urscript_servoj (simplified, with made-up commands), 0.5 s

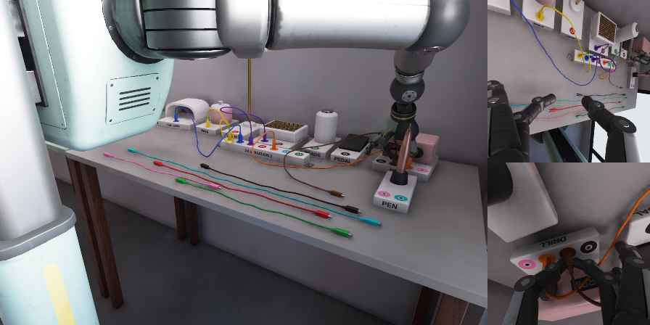R joints 90 50 -108 67 -51 0 35, 713 -441 834, 40 1 -92, 25 96 12, 4, tips 0 -10 143, 23 78 145, 0 11 146, -23 78 145. L joints 125 82 -112 126 -63 16 -124, 481 276 1024, 32 -46 -83, 0 -88 48, 40, tips 0 30 145, 23 -100 132, 0 -28 147, -23 -102 129. Torso joints 688. Base. Camera -255 -529 1180, 77 50 -39, 54 -84 -1
right: servoj([1.5795, 0.8792, -1.8878, 1.1619, -0.8869, 0.0081, 0.6064])
right: rq_move(247)
right: set_thumb([0.000, -0.010, 0.143])
right: set_index([0.023, 0.078, 0.145])
right: set_middle([0.000, 0.011, 0.146])
right: set_ring([-0.023, 0.078, 0.145])
left: servoj([2.1797, 1.4251, -1.9478, 2.2037, -1.1018, 0.2823, -2.1595])
left: rq_move(174)
left: set_thumb([0.000, 0.030, 0.145])
left: set_index([0.023, -0.100, 0.132])
left: set_middle([0.000, -0.028, 0.147])
left: set_ring([-0.023, -0.102, 0.129])
set_torso([0.688])
set_base([0.000, 0.000, 0.0000])

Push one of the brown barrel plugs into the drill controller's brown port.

right: servoj([1.5804, 0.8783, -1.8877, 1.1600, -0.8882, 0.0089, 0.6056])
right: rq_move(167)
right: set_thumb([0.000, -0.033, 0.145])
right: set_index([0.023, 0.102, 0.130])
right: set_middle([0.000, 0.031, 0.146])
right: set_ring([-0.023, 0.101, 0.130])
left: servoj([2.1789, 1.4247, -1.9484, 2.2037, -1.1010, 0.2816, -2.1595])
left: set_index([0.023, -0.104, 0.128])
left: set_middle([0.000, -0.027, 0.147])
set_base([0.000, 0.000, -0.0002])
